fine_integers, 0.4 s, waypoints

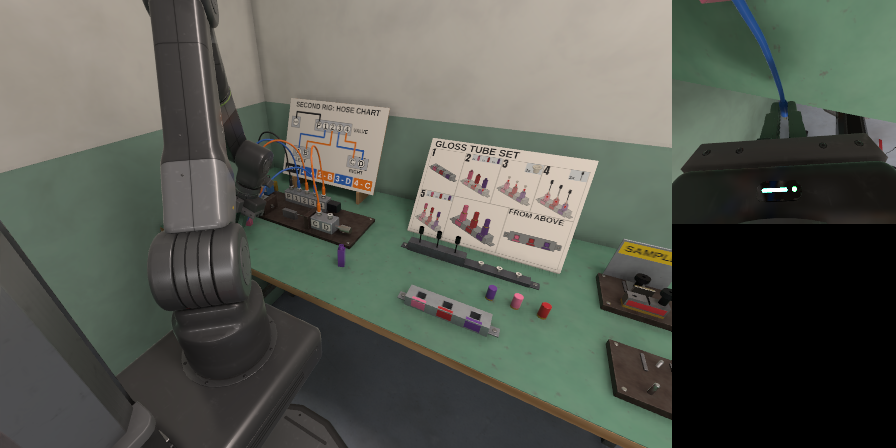R 351 284 73, -27 30 -92, 5 -95 -32, 10. Base. Camera -140 -344 562, 72 43 -54, 50 -87 -2
35056,28438,7338,-27981,-1337,3735,1015,0,0,0

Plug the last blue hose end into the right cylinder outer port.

37534,24095,11338,-24021,-5804,387,20,51,-11,-4
